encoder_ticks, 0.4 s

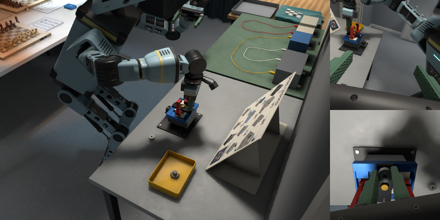R joints -24 127 59 85 -70 89 -148, 556 -394 114, 0 0 -100, -10 -99 0, 22. L joints 91 23 -20 102 -62 86 -30, 462 67 261, -27 -94 -21, -96 27 4, 110. Torso joints 324. Base. Camera 610 -1293 870, -13 74 -66, 98 18 0
1780,3489,2720,3015,1248,3064,362,22,3079,2311,1818,3205,1343,3021,1707,110,324,0,0,2048

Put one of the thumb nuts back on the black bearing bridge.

1775,3487,2716,3019,1245,3054,364,14,3080,2310,1818,3204,1343,3021,1707,110,324,0,0,2048
